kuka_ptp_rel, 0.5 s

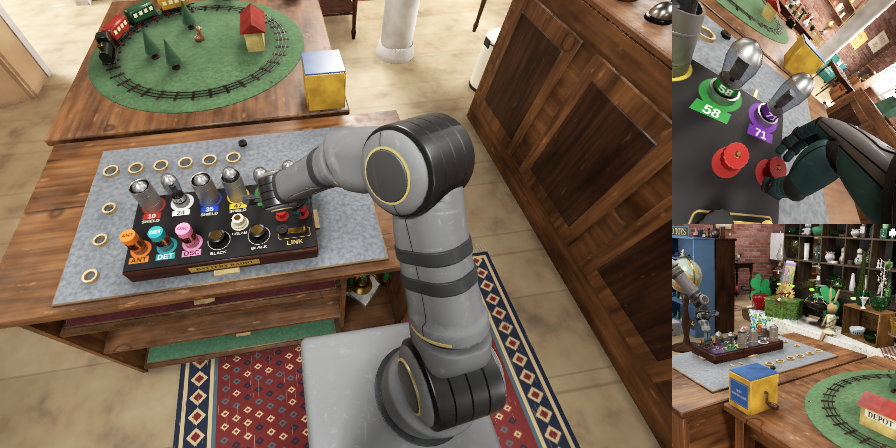R joints -6 34 27 110 101 -44 -65, 495 160 86, 0 0 -100, 91 -42 1, 31, tips 12 17 105, 18 61 105, 4 61 105. Torso joints 519. Base. Head -9 56. Camera 10 149 724, 55 -8 -83, -15 -99 0

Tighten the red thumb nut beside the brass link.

PTP_REL {A1 6.26, A2 -2.81, A3 -6.32, A4 2.59, A5 -12.80, A6 34.20, A7 -27.72}
GRIP(31.6)
